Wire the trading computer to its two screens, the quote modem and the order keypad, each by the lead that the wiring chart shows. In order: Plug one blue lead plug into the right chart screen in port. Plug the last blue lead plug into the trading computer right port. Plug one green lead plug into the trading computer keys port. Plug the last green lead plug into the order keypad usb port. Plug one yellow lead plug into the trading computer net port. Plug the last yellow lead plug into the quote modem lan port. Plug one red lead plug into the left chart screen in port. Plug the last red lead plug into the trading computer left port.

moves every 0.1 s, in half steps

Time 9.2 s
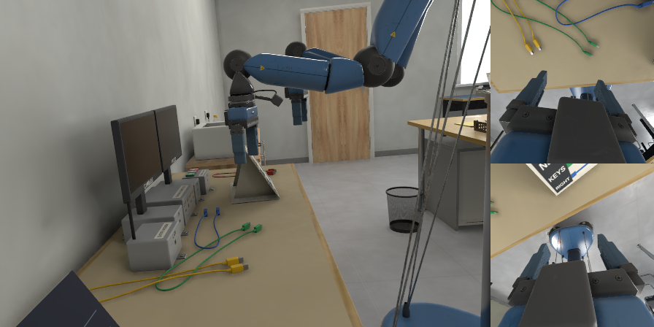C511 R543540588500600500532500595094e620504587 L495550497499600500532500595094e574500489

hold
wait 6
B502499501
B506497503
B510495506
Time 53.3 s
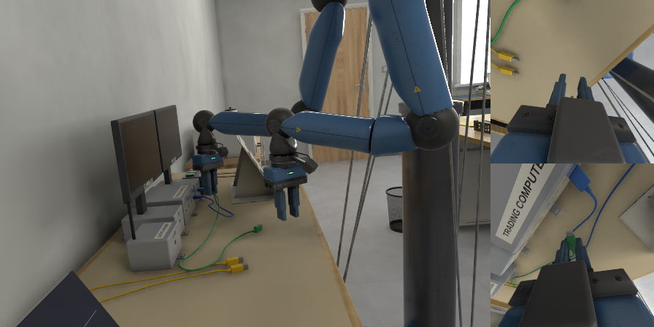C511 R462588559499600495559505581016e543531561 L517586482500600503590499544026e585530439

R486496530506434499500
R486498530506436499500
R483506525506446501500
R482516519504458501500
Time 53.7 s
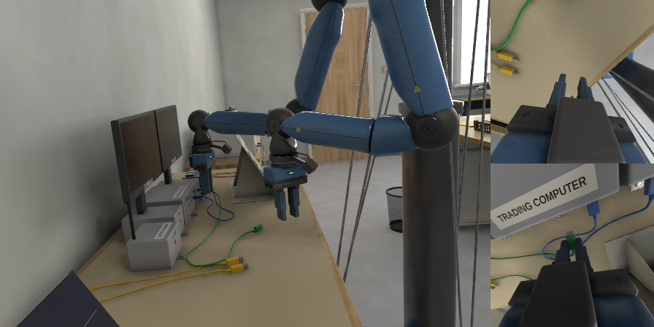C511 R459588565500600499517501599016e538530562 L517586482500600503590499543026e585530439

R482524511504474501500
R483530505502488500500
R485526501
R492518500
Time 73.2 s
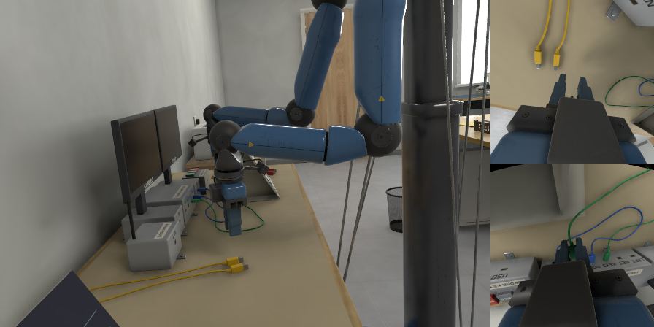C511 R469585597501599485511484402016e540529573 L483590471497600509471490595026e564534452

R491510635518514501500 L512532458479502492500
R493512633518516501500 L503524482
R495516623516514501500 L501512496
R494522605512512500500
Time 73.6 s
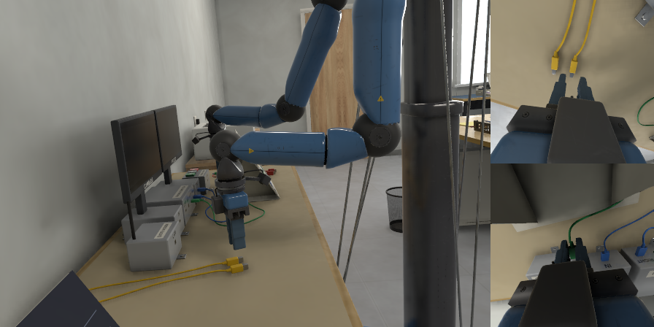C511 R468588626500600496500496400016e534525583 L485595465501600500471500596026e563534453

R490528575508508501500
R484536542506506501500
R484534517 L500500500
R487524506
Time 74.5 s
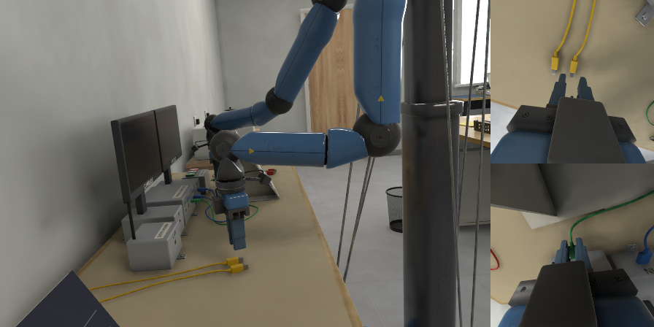C511 R464597637499600500496500400016e527519590 L485595465501600500471500596026e563534452

hold
hold
R498498500
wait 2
R500500500
hold
R498500502
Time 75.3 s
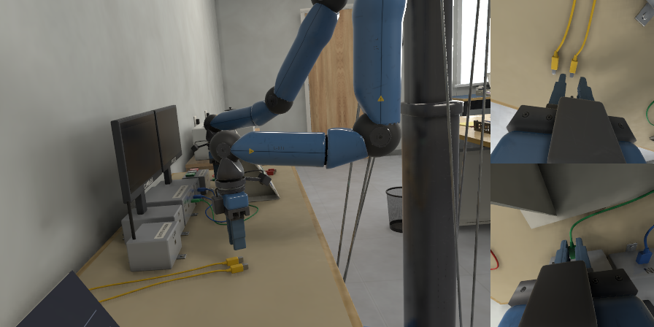C511 R464597637499600500496500400016e526519590 L485595465501600500471500596026e563534452

R492500500
R487498502
R487500502
R487500502
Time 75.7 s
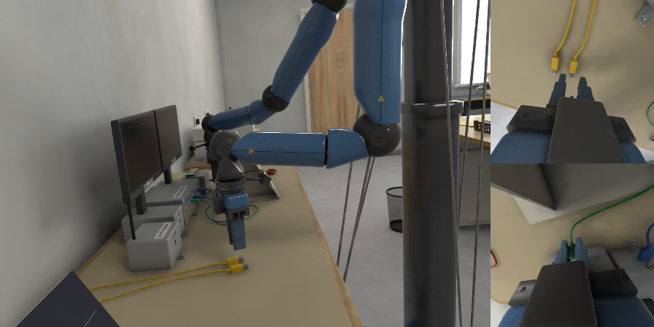C511 R461598637500600500496500400016e524517592 L485595465501600500471500596026e563534452

R488498500
R488498500
R485500501
R481500503
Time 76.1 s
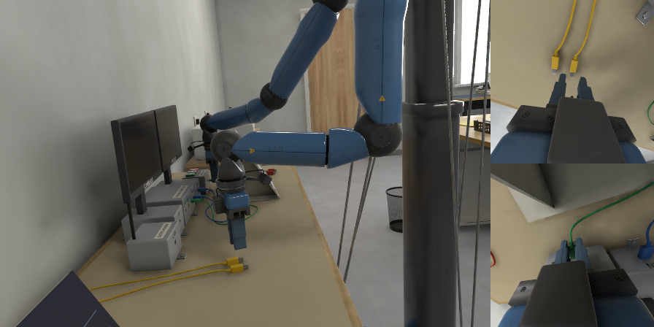C511 R460597637500600500496500400016e522515593 L485595465500600500471500596026e563534452

R479500502
R475500503
R473500503
R471500505
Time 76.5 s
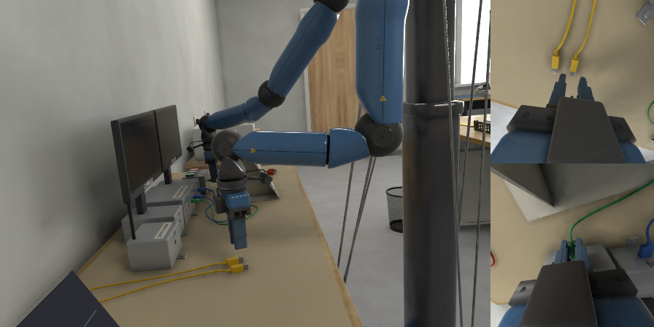C511 R460597637502600500495500400016e520513594 L486595465500600500471500596026e563534452

R467500504
R464500506
R465500504
R460500505
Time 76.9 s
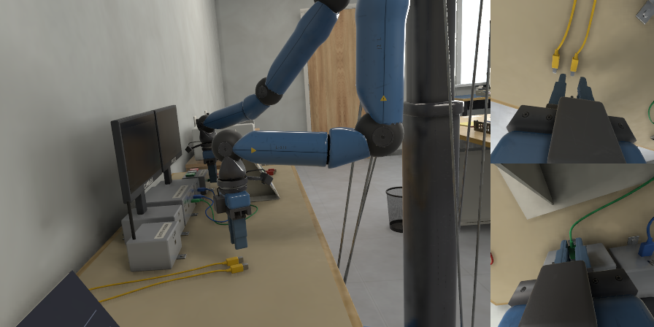C511 R459597637503600499496499400016e518511595 L486595465500600500471500596026e563534453

hold
R464500506 L491504502
R481500505
R497500504
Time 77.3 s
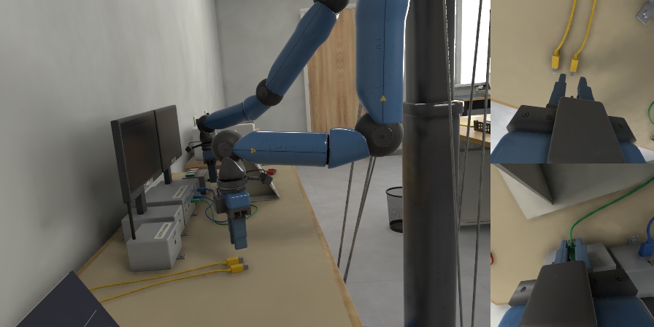C511 R458597637502600500495500400016e518512594 L485595465500600500471500596026e563534452

R502500502
R502500500501498504500
R502500498
hold
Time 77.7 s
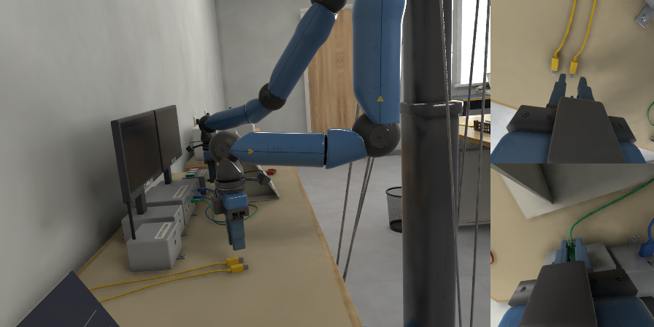C511 R458597637499600501496501400016e521515592 L484595465501600500471500596026e563534452

hold
R502498498
R502498498500500500510 L502502500
L502510500
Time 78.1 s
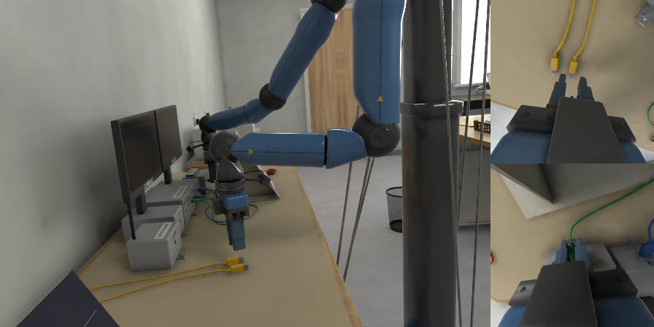C511 R458598637499600500496500400016e522515592 L485596465501600500471500596026e563534452

R502498500 L504522501
L504534501500502502500
R500500500 L504542499
L502534498
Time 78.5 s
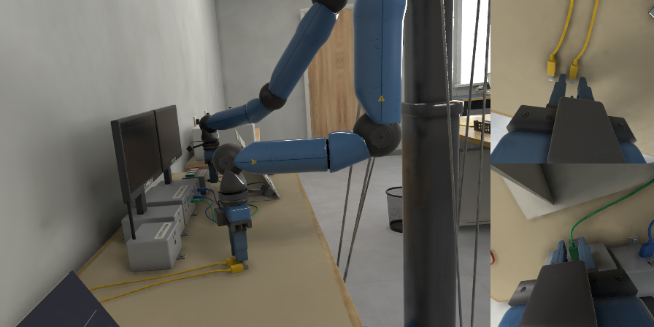C511 R459597637499600500496500400026e522515593 L486603465500600500472500596026e563534452

L500520500500500500474
R498496500
R500490500
R502476498
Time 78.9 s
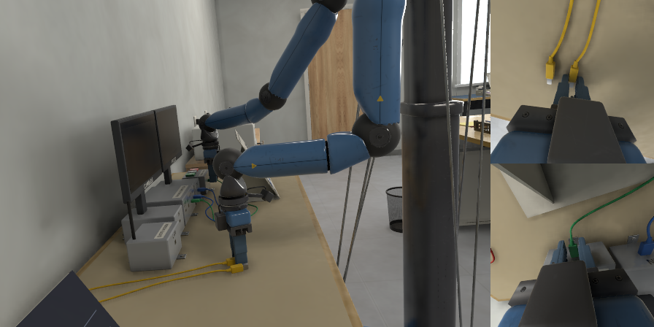C511 R458596637499600500496500400026e522515592 L485605465500600500472500596013e563534453

R502466498 L502500500
R500464500
R500470500
R500482500
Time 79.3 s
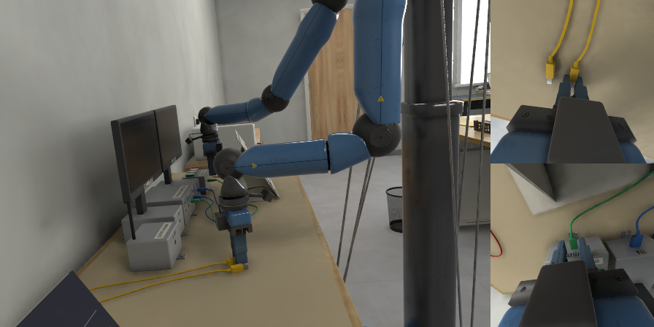C511 R459589637499600501496501400026e523517591 L485605465500600500472500596012e563534452

hold
hold
R502496488503490496518 L500486500
R504492470505478495500 L500470500
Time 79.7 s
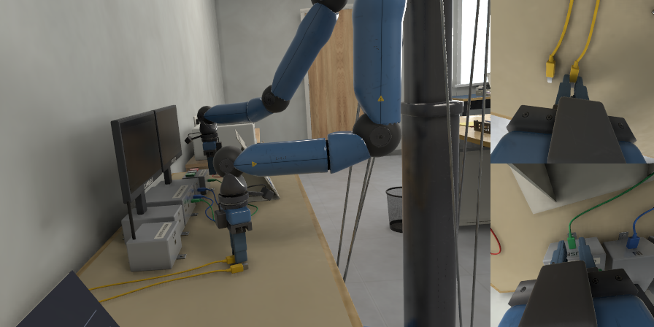C511 R459588635501600502501502400026e524517590 L485603465500600500472500596012e563534452

R508488449510464492500 L499450504498498500500
R511484433514452490500 L498438510498492500500
R511480421518444491500 L493444525495478495500
R510480414520440492500 L488460542491462492500
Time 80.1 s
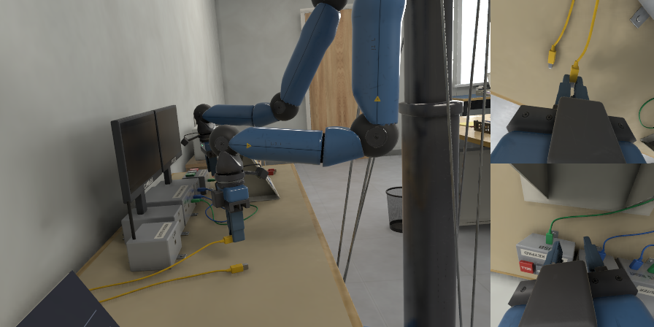C511 R461584620504599514538512408044e529524579 L484591469502600497461504592012e562534453

R513480413522440494500 L483478560490450488500
R514480413521440498500 L482490572490440486500
R517482412520440500500 L483494578491436484500
R521482410522440504500 L487492579491436482500
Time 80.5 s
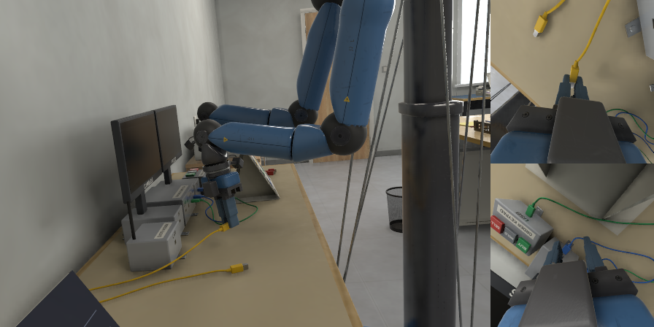C511 R464580600495595531575524438044e542531566 L481589485516599493426516565012e548533458

R523480409521440508500 L489490577492436480500
R525480409519442510500 L491490578494434480500
R527482410518442514500 L493490580494436478500
R532484408515442517500 L495488580494438477500
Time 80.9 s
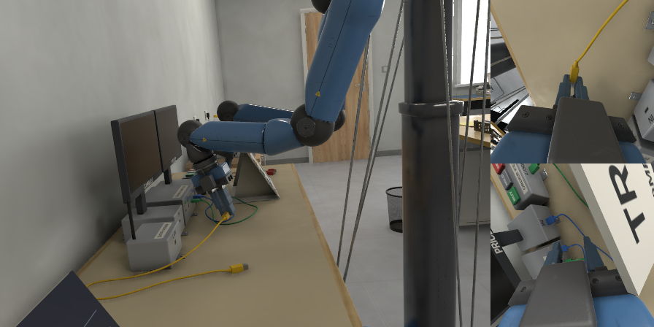C511 R469576580471588537590538481044e563534560 L479587503534594499408533523012e533528467

R536484409512442521500 L495484582495438475500
R540484410508444524500 L493482582495440475500
R542486408503444527500 L492482584499442473500
R544486407499442526500 L492480586501440472500
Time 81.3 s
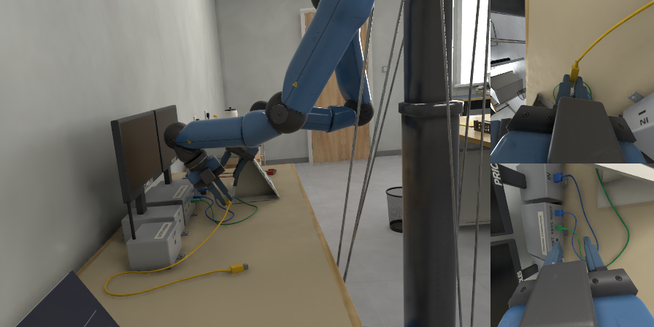C511 R478572560442578523581554521044e586532565 L478584521549585516417552481012e520521475

R547488405495442526500 L491478588505440472500
R546490407493446527500 L490476586507444475500
R538496420492454523500 L490480575508450477500
R524502435491464517500 L490484563510460481500
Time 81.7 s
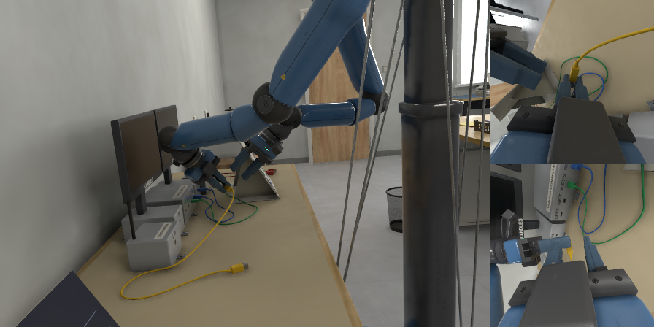C511 R487570541426567496558567546044e602526576 L476579539554574540441567455012e513515479

R508508459492478509500 L493490539508474489500
R498510477495488505500 L496494520505486495500
R496508491
hold
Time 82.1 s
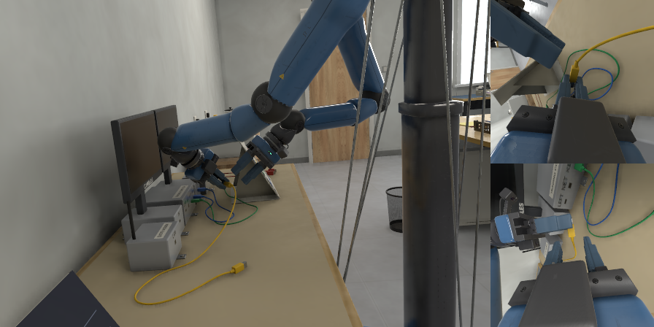C511 R487572537424564488551571548044e604525577 L475578543553571547448571452012e512515479

L500500500
hold
R500500500
R492508499
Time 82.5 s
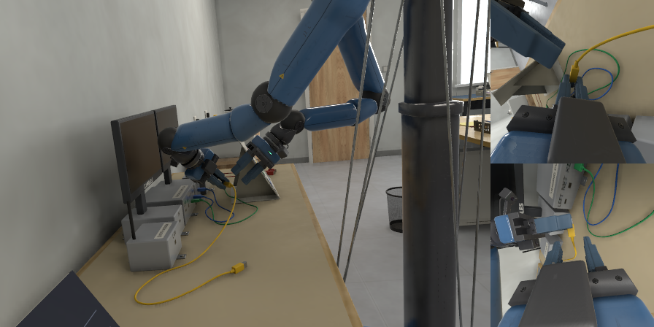C511 R487572537424564488552571548044e604525577 L475578543553571547448571452012e512514479

R482518497
R472526495
R469528494498500498500
R472522495
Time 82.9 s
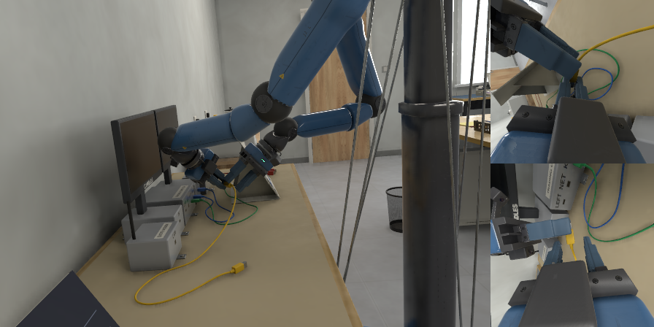C511 R481577536424564487552571548044e599527573 L475578543553571547448571452012e512514479

R482514497
hold
R500502500
R500500500500500500460
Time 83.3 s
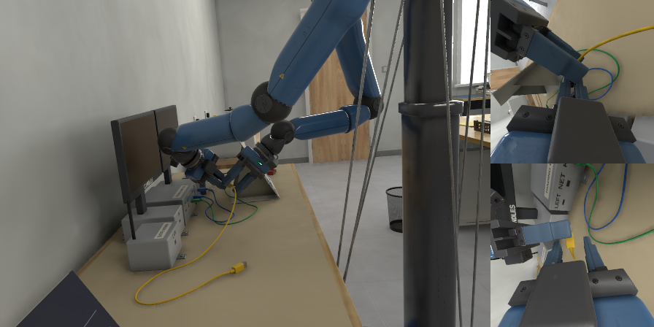C511 R479579536425564487552571548044e597528572 L475578543553571547448571452012e512514479

R500498500500500500460
R500498500500500500460
hold
hold
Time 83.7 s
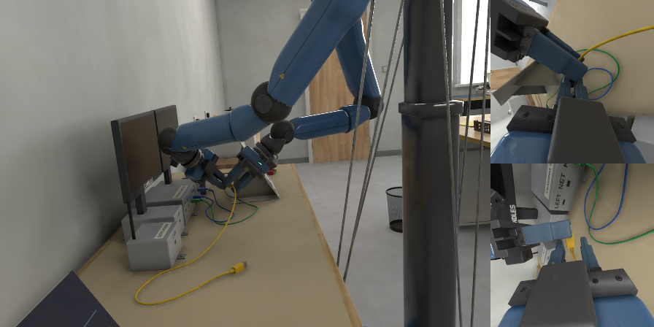C511 R479579536425564487552571548025e597528572 L475578543553571547448571452012e512514479

R500500500500500500468
hold
hold
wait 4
L500498498500500500514
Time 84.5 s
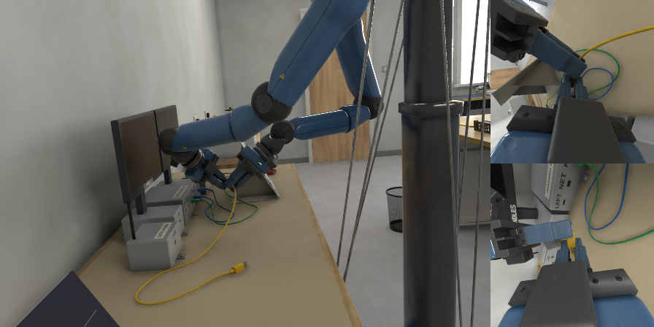C511 R479579536424564487552571548014e597528572 L476578543552571547448571452012e512515479

hold
hold
hold
hold
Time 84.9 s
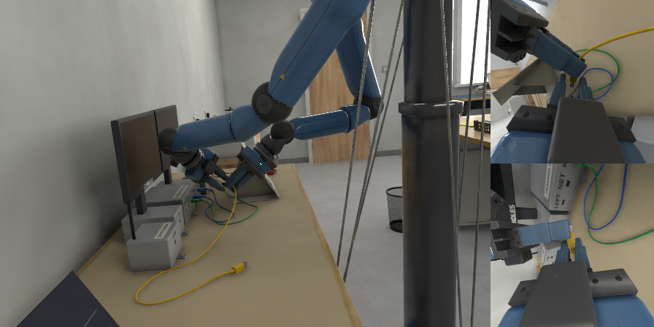C511 R479579536425565487552571548014e597528572 L475578543552571547448571452026e513515479

hold
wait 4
L498496498
L493490495
R500500502502498498500 L487484483500502502500
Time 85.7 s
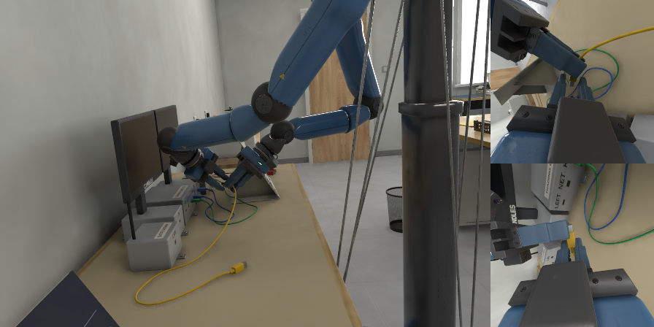C511 R479579536425564487552571548014e597528572 L475577542553571547448571452026e512515479

R497504504505494497500 L480476466497506504500
R488508510512486490500 L482484446494514509500
R478514520522474482500 L488502426493528517500
R468520529529462475500 L501526409491542525500
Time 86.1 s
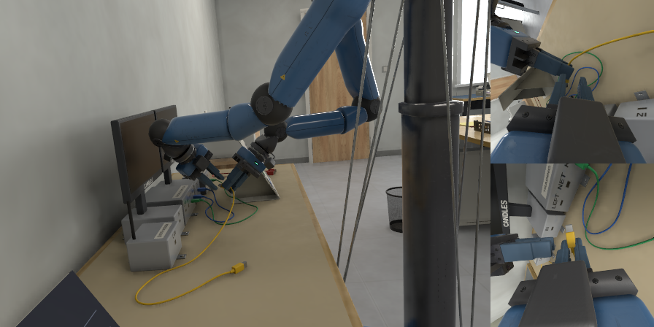C511 R476581538431571485551562560014e593530567 L471574531552576539437565457026e512516476

R463522534537454475500 L511540398490550531500
R460524539543450476500 L521546392490556533500
R460524541547450478500 L525542389491560535500
R460522541546452482500 L530534386496562534500
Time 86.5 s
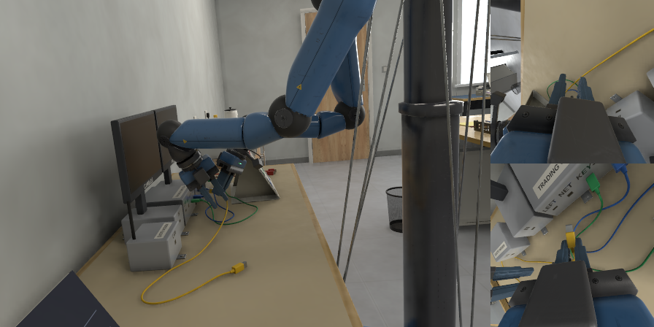C511 R468586547451586488532531589014e576534561 L474583508542590514411544484026e523524469

R460522541545456488500 L532528384498564532500
R461526533538464493500 L532520384498566532500
R465532522527474497500 L535514382500566531500
R473534513516484499500 L535508382503566529500
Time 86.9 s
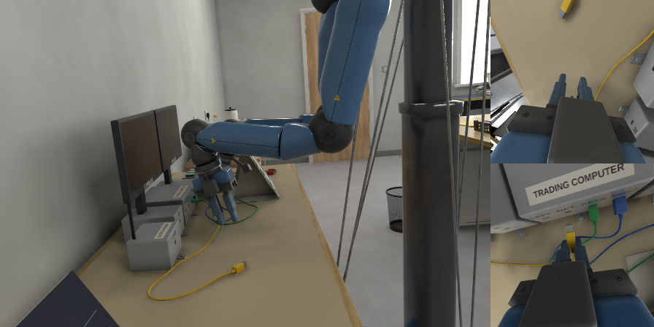C511 R459592554459591500507503600014e563534560 L481588483521598498407521529026e544532459

R482530507 L534506386507564528500
R487522502 L531512402508556524500
R494512499 L525522423506546520500
R498504500 L516530448504532513500
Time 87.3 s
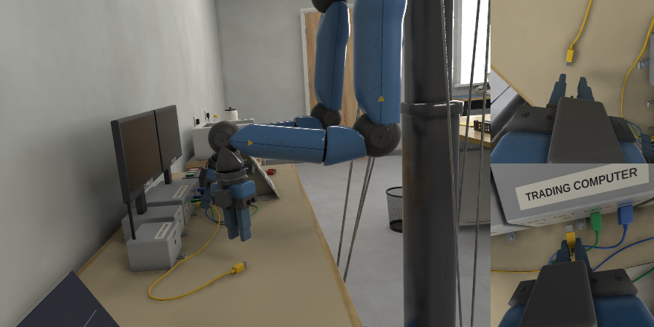C511 R456598555459591502504500600014e559534560 L487590461502600499425502566026e565534452

L507530475501514506500
L501522492500504502500
hold
L500502500
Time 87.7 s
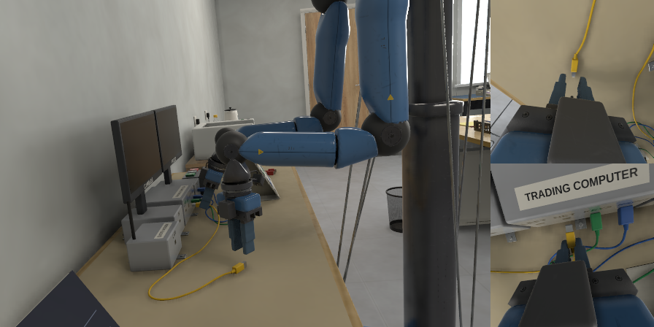C511 R456598555459591502505500600014e559534560 L488595458500600500429500571026e568534452

hold
hold
R500500500
R498500500
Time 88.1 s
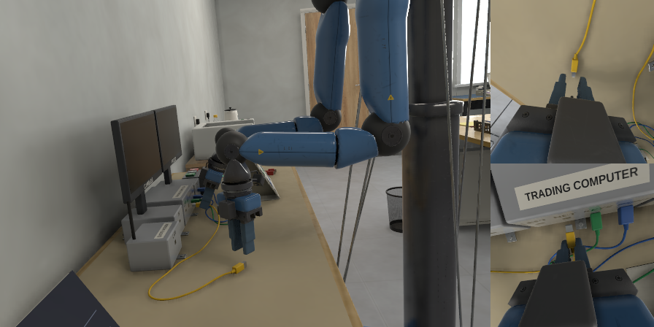C511 R456598555459591502505500600014e559534560 L488595458500600499429500571026e568534452

R490500500
R484498501500498502500
R484498501
R488500500
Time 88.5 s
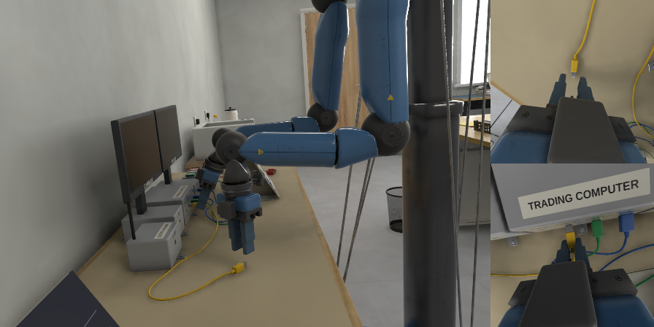C511 R453598555458591501504500600014e557534560 L488595458500600499429500571026e568534452

R488500500
R487498502
R485498501
R484500501
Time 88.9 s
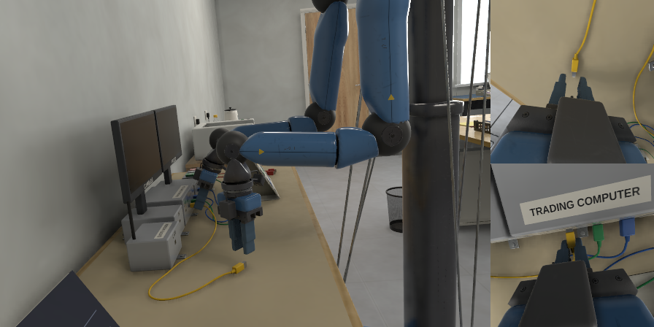C511 R451598555459591501504500600014e554533559 L488595458500600500429500571026e568534452

R482500501
R479500502
R475500501
R473500503
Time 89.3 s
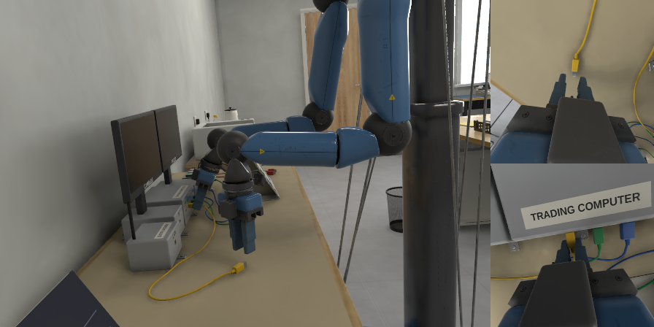C511 R450598555459591501503500600014e552533559 L489595458499600500429500571026e568534452

R473498501
R469500502
hold
hold
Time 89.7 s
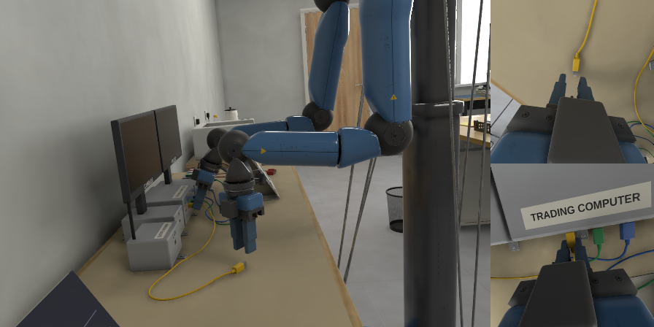C511 R450598555460591501503500600014e551533559 L489595458499600500429500571026e568534452

R482500501
R494500501
R500500500
R502498500
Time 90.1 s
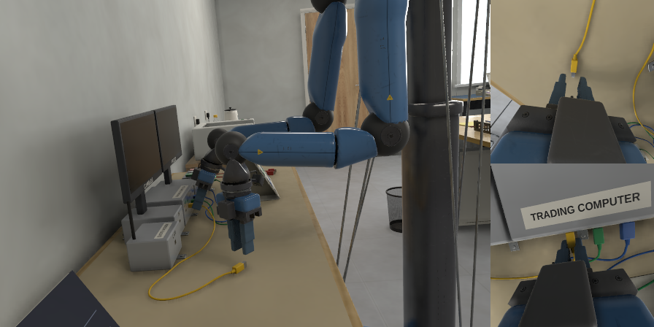C511 R450598555459591501504500600014e553533559 L488595458500600499429500571026e568534452

hold
hold
hold
hold
hold
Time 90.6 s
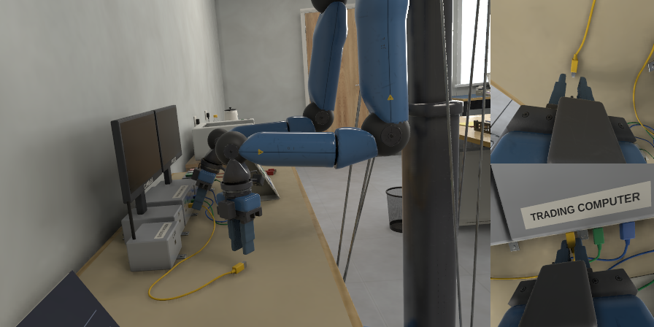C511 R450598555459591501504500600014e553533559 L488595458500600499429500571026e568534452

hold
R504498501
R506496501
hold
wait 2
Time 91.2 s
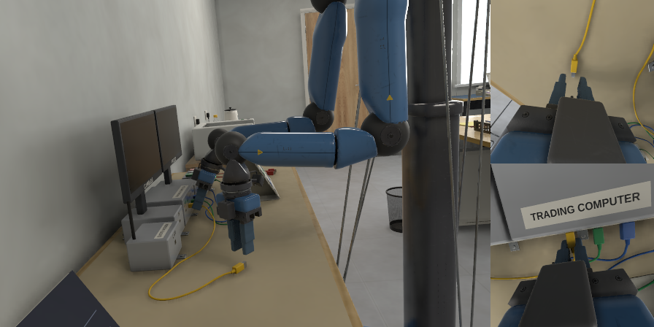C511 R450598555458591501503500600014e554533559 L488595458500600499429500571026e568534452

R502498500
hold
hold
hold
R500500500
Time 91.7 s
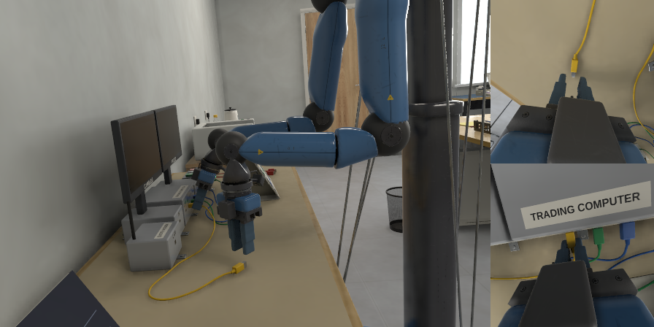C511 R450598555458591501504500600014e554533559 L488595458500600499429500571026e568534452

hold
hold
hold
R502498500500500500510 L498510500500496500500
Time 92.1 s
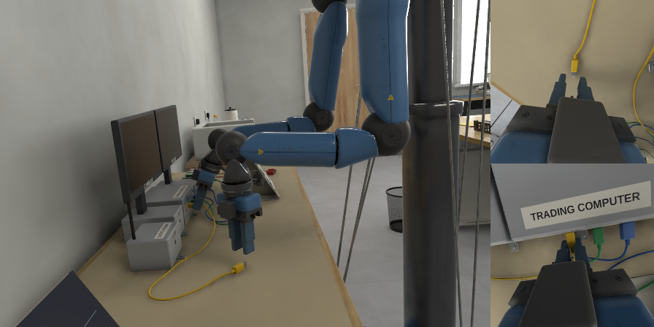C511 R450598555458591501504500600014e553533559 L488595458500600499429500570026e568534452

R504498501 L498524502500492500500
L498536502502490500500
L498540502502490500500
R500498500 L500532500500492500500
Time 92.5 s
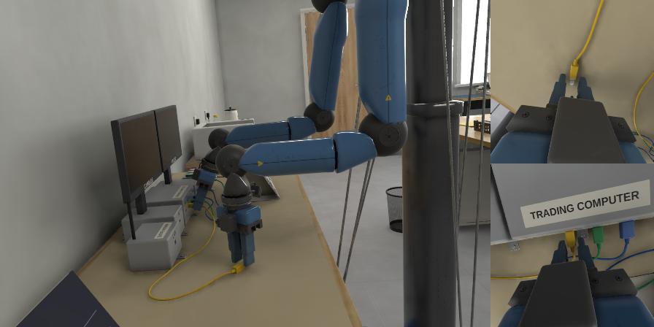C511 R450598555458591501504500600024e554533559 L487603458500600500424500565026e567534452

L500520502500496500474
R500496500
R502492498
R511480498
